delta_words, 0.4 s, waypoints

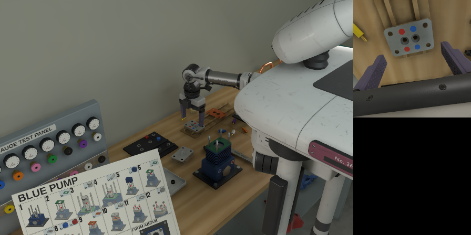R 40 862 1317, 0 100 0, 71 0 -70, 94. Base. Camera 1751, -2 54 84, 100 3 0

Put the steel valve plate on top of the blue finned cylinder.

R down 2 tipaway 0 open 3 B500500500
